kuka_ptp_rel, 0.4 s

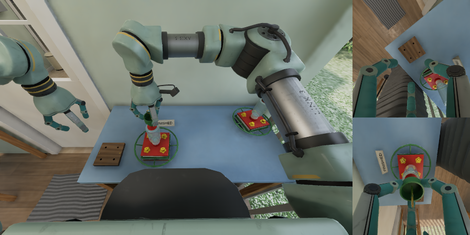R joints 105 1 -88 95 -110 110 92, 402 93 263, -1 0 -100, -84 54 1, 44, tips 0 -28 145, 27 16 146, -27 16 146. L joints 105 71 -89 121 146 -125 -91, 381 359 249, 0 -1 -100, 99 -10 0, 65, tips 0 41 147, 35 -21 147, -35 -20 146. Torso joints 367. Base. Camera 104 4 599, 66 -1 -75, -1 -100 0

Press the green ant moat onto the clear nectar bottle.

R: PTP_REL {A1 -0.18, A2 -0.50, A3 -0.22, A4 -0.40, A5 -0.08, A6 -0.15, A7 0.13}
R: GRIP(29.2)
L: PTP_REL {A1 -0.06, A2 0.14, A3 0.04, A4 -0.02, A5 -0.04, A6 0.02, A7 -0.16}
L: GRIP(65.9)
